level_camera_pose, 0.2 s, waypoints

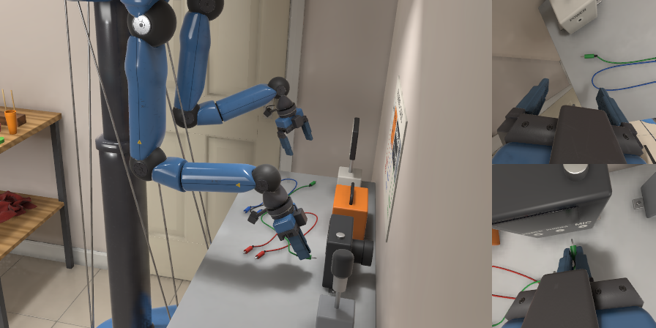R 178 749 1161, 48 87 -10, -21 1 -98, 11. L 214 677 1744, 39 92 6, -70 34 -63, 94. Base. Camera 812, 2 40 92, 100 -4 0
R545687540548587490479501402011 L554669686539592506430534437094 B500500500

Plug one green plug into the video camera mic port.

R546689534548587490479500402000 L554669686539592505430533437094
